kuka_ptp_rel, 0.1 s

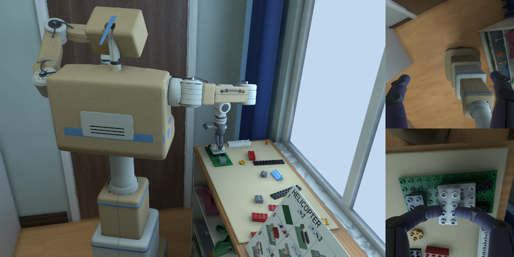R joints 72 51 -92 86 -73 -10 109, 381 -387 930, -1 1 -100, 97 26 0, 16, tips 0 -18 130, 0 15 131. L joints 121 19 -105 102 -80 27 -98, 374 167 1181, 0 0 -100, 0 -100 0, 126, tips 0 75 146, 0 -74 147. Torso joints 648. Base. Camera -1191 -436 1857, 88 10 -46, 13 -99 3

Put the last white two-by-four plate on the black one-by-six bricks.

R: PTP_REL {A1 0.62, A2 -2.98, A3 -0.38, A4 -4.64, A5 0.09, A6 1.08, A7 -3.25}
R: GRIP(2.0)
L: PTP_REL {A1 0.09, A2 -0.03, A3 0.06, A4 0.02, A5 -0.05, A6 0.08, A7 0.05}
